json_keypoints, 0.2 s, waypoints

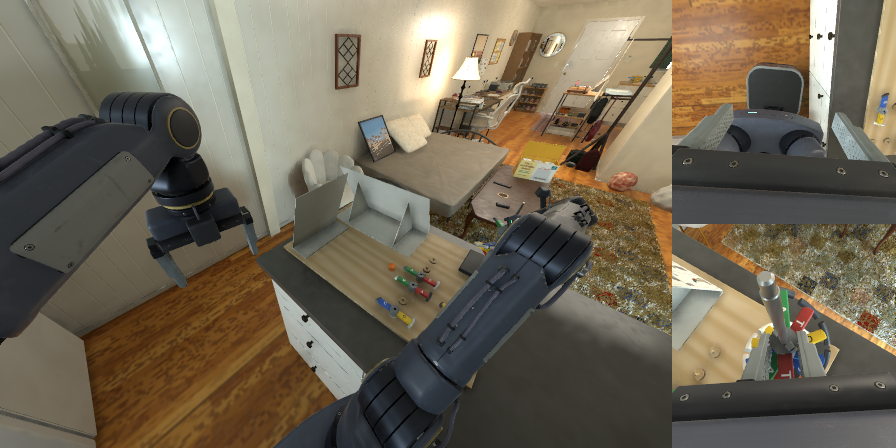R 150 -854 216, 46 -44 -77, -69 -73 0, 27. L 374 -52 407, 0 0 -100, 0 -100 0, 110. Base. Camera 40 -55 701, 62 -47 -62, -60 -80 0
{"right": {"points": [94.3, -801.7, 308.6, 166.2, -837.4, 216.4, 134.0, -871.4, 216.4]}, "left": {"points": [373.9, -52.7, 526.7, 373.6, -117.5, 406.6, 373.7, 12.5, 406.8]}, "base": [0.0, 0.0, 0.000]}

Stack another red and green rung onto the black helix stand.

{"right": {"points": [94.4, -802.3, 302.6, 157.0, -847.7, 210.3, 143.3, -862.3, 210.3]}, "left": {"points": [373.7, -52.4, 526.7, 373.5, -117.3, 406.7, 373.5, 12.7, 406.8]}}
